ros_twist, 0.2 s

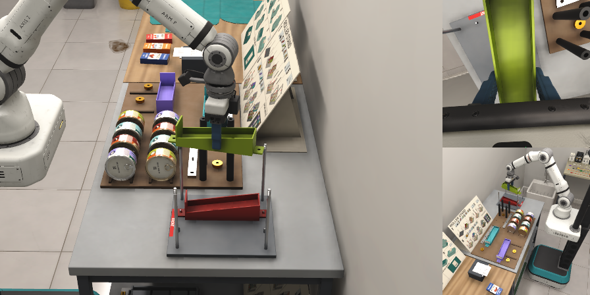R 616 -119 230, 0 0 -100, 22 98 0, 53. Base. Camera 616 -1439 1044, 0 84 -54, 100 0 1

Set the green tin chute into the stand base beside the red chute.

twist: {linear: {x: 0.038, y: -0.220, z: -0.034}, angular: {x: 0.00, y: 0.01, z: 0.51}}
gripper: {position: 0.049}
cmd_vel: {linear: {x: 0.000, y: 0.000}, angular: {z: 0.00}}
